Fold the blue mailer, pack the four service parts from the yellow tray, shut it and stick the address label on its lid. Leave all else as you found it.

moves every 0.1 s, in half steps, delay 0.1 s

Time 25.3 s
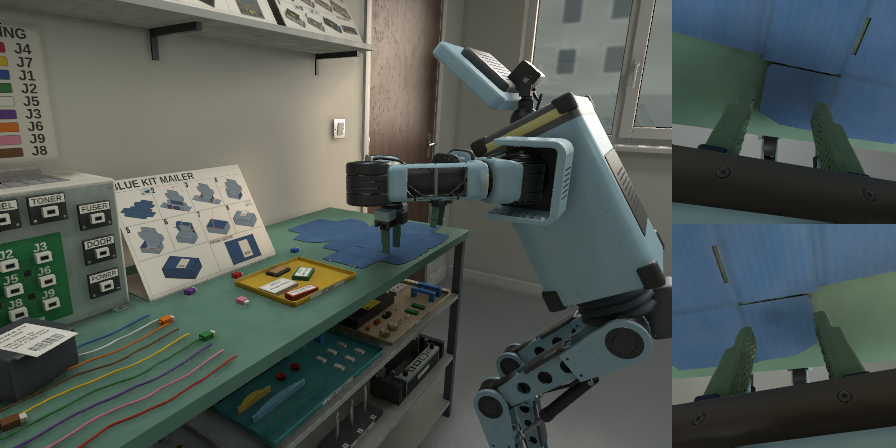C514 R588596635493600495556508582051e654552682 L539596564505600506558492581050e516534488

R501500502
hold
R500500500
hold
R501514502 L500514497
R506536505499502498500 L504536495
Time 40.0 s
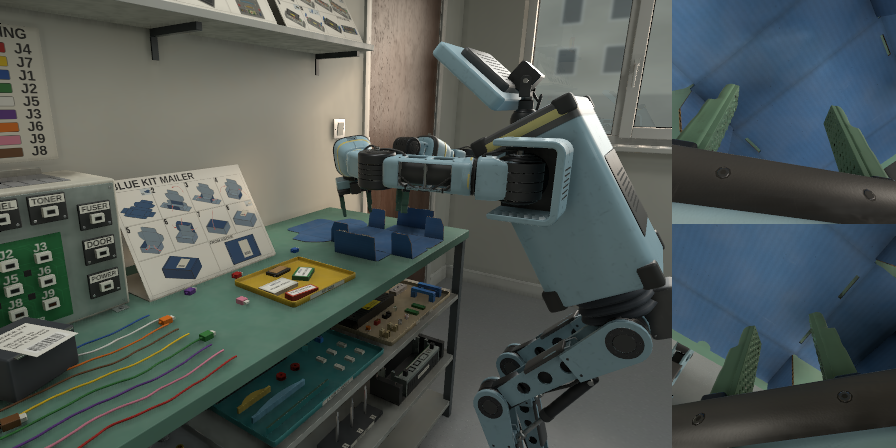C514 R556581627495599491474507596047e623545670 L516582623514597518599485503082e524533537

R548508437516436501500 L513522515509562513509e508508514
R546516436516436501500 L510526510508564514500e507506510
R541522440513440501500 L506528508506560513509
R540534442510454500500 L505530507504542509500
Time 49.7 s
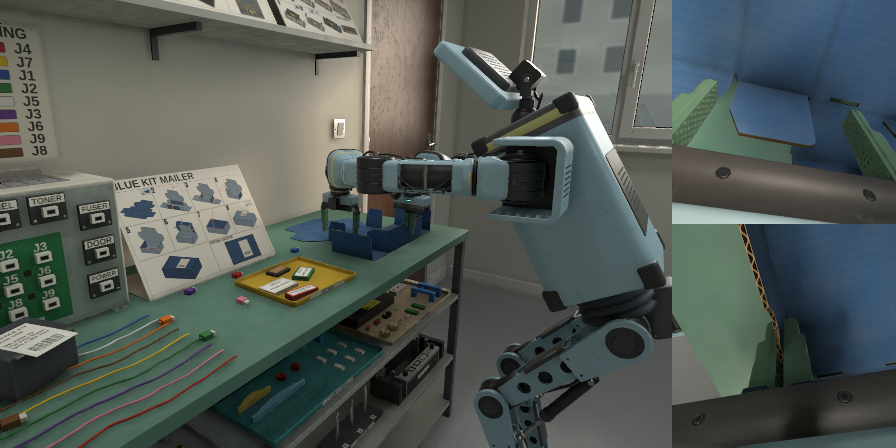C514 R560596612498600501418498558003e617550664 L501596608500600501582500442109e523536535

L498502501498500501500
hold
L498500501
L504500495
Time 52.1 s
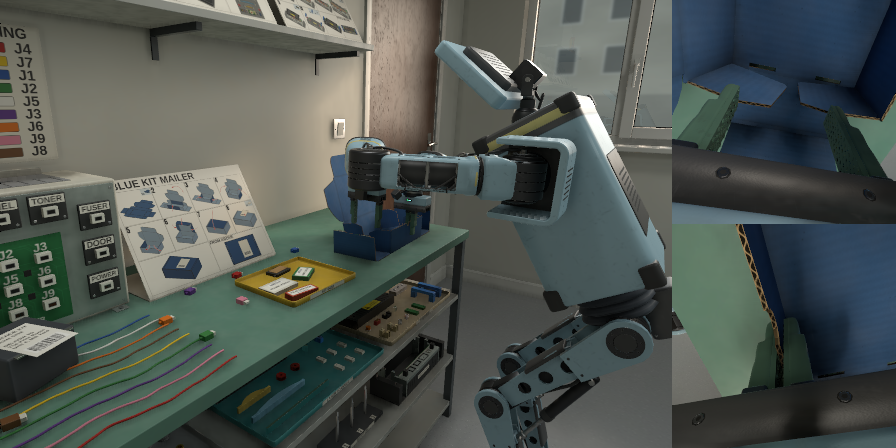C514 R560596612498600500417498556003e617550664 L522585592499600501582502442074e517531516

hold
L496532498
hold
hold
L500526497
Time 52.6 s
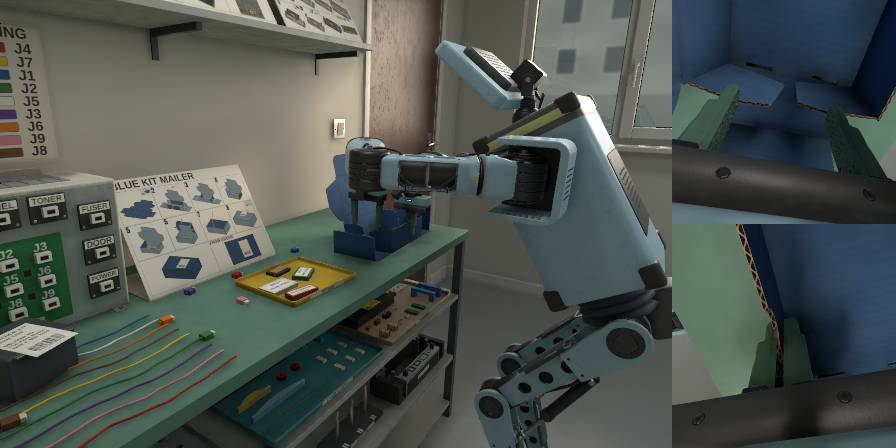C514 R560596612498600500417498556003e617550664 L522585592499600501582501442074e517531516

L505522494
L509522491
L510522490
L507520493
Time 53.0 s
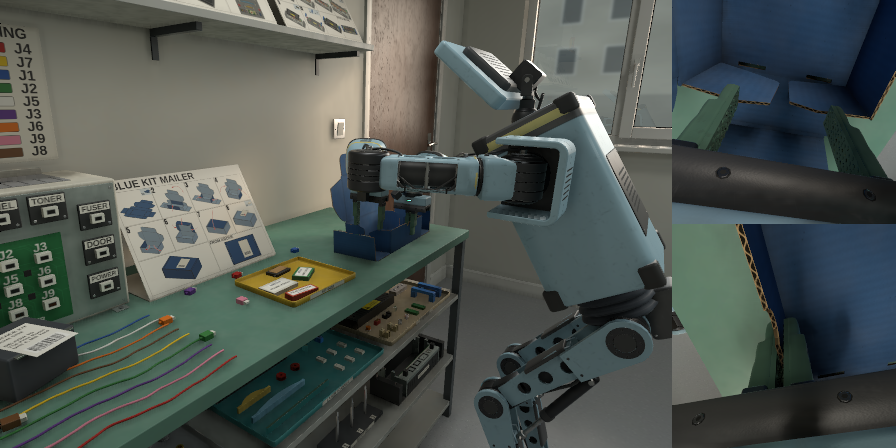C514 R560596612498600500417499556003e617550664 L524586591500600500582500442075e517531515

L504518495
hold
hold
R497514502502506499517
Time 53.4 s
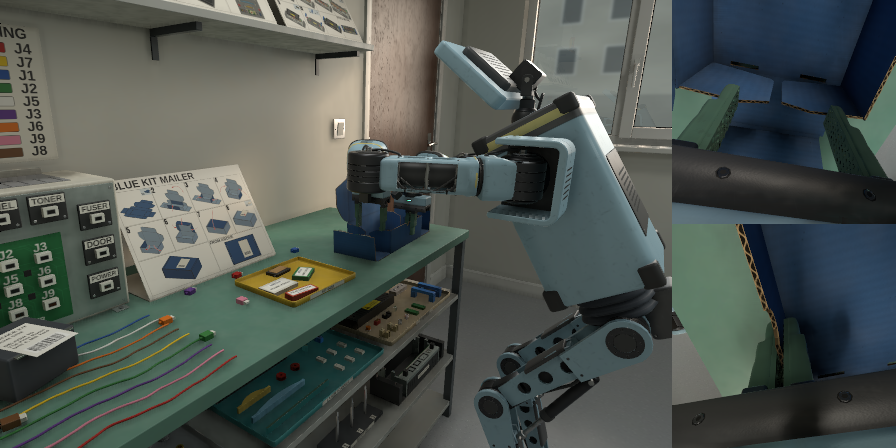C514 R560596612498600500417499556003e617550664 L525586590500600500581500442075e517532515

R497502502502506499531
R498476501
R500450503
R504444509e501464509
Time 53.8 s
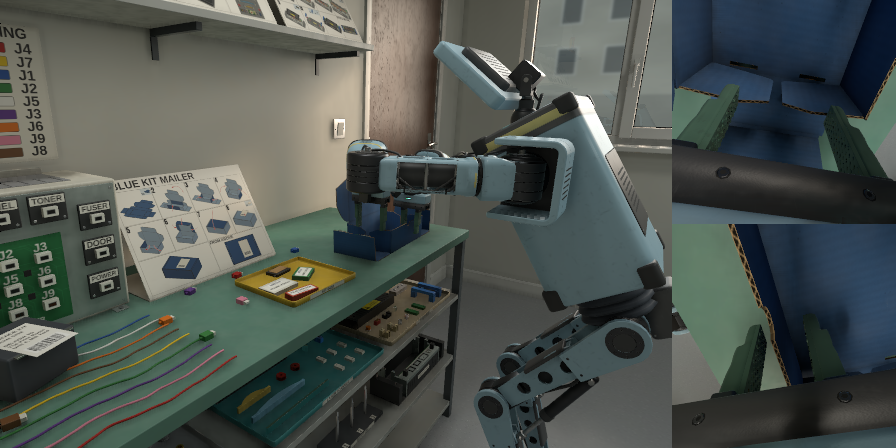C514 R560593612499600501418499558034e617549664 L525586590501600499581499442075e517532514

R507448520500504500500
R507454531499524498500
R508460539496544498511
R506470547496556498500
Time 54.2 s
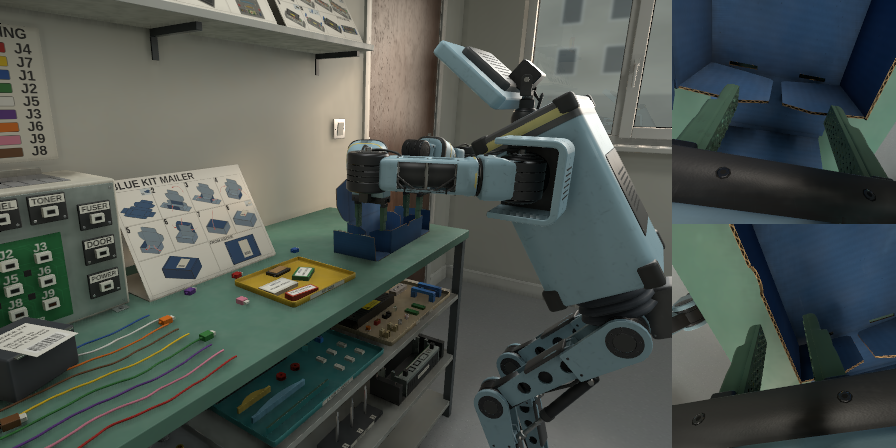C514 R562582617499600500426499568034e618542667 L525586590501600499581499442075e517531515

R504478554497562500522e534480527
R503490559497562500500e537478528
R501496560497562500515
R501500560496562498500
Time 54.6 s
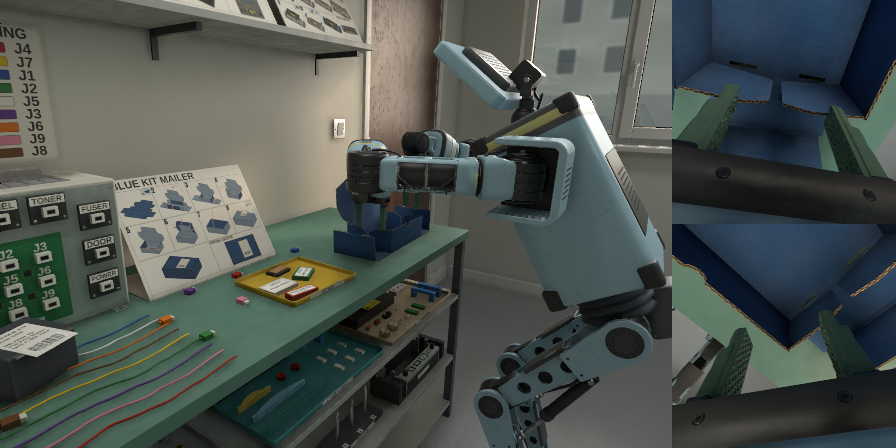C514 R563577629499600498465501594067e625539673 L525586590501600499581499442075e517532515

R501504560496562498515
R504506561497562500500
R505508560497562500515
R507510559497562500500
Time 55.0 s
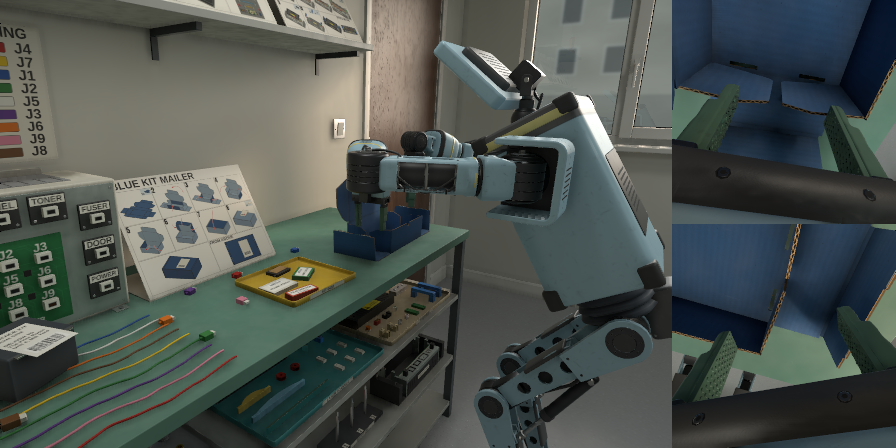C514 R564577642497600496513504599095e632539677 L525586590501600499581499442075e517532515

R507512556497560500508e536498516
R507512544497548500500e528500512
R506510533497534500500e520504508
R503508518500518500500
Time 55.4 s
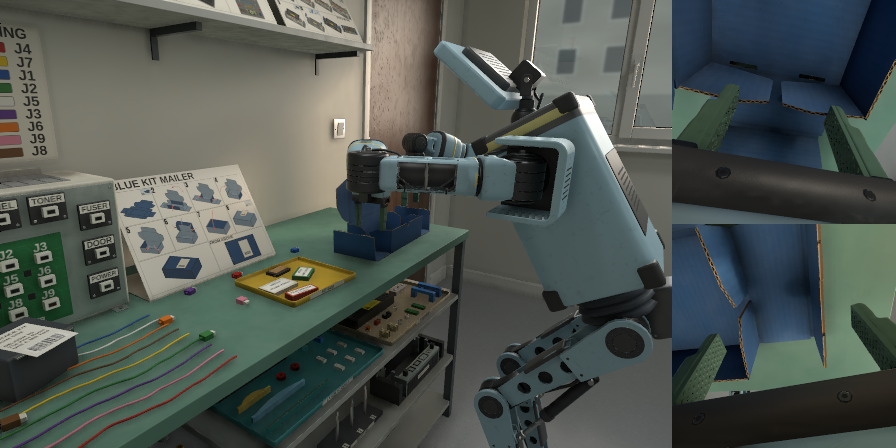C514 R566580653496600495551507586110e639540680 L525586590501600499581499442075e517532515

hold
R498502501500500500500
hold
R497506500
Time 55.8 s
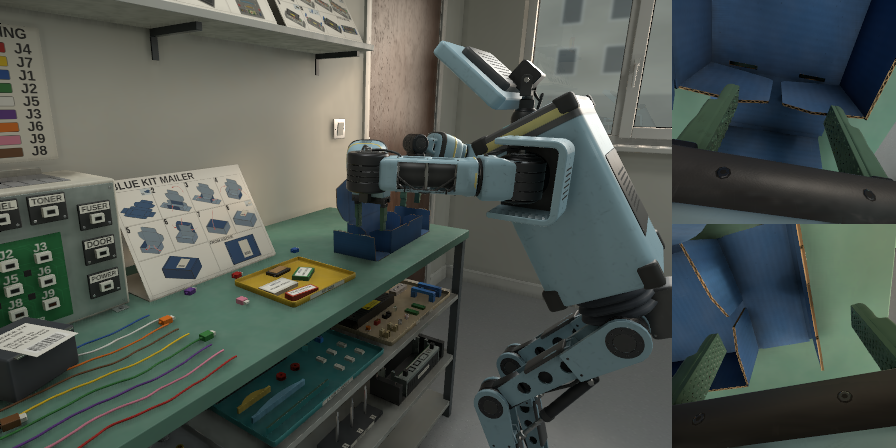C514 R566580655495600495555507583110e641541680 L525586590501600499581499442075e517532515

R491530491
R484556484499498498500
R482568481
R483570480499500498500
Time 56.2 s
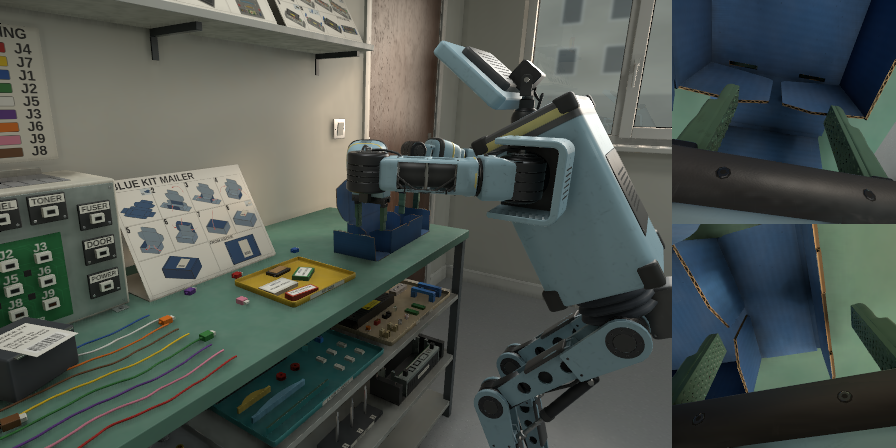C514 R564588652496600494555507584110e639544679 L525586590501600499581499442075e517532515

R490566485
R493556490
R495542493
R495526496
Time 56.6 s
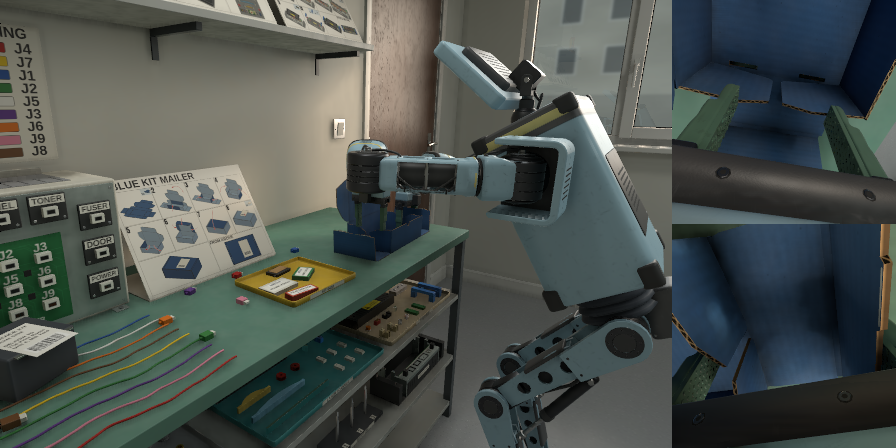C514 R562601649497600494555507583110e637551677 L525586590501600499581499442075e517532515

R491510491e493498497
R488506484
R487498482
R492488489
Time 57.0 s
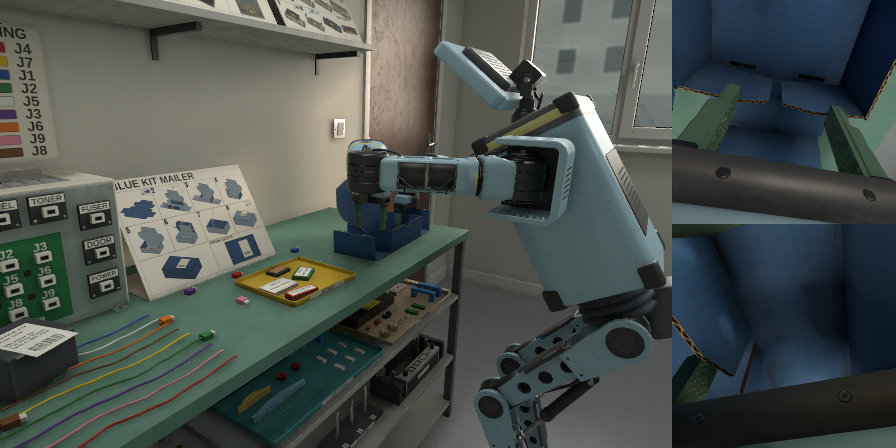C514 R561603648497600496555505583110e635551676 L525586590501600499582499442075e517532515

R491474491
R492464489
R488456484493500505500
R483450480490500507500
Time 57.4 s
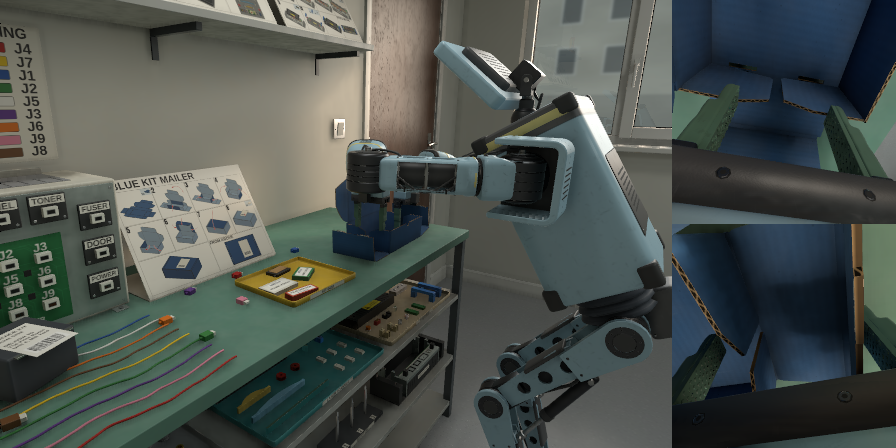C514 R560597646497600494555506583110e634549676 L525586590501600499582498442075e517531515

R480448475485498510500
R477448467479498515500
R474454462472500520500
R472462461466500521500e513508505
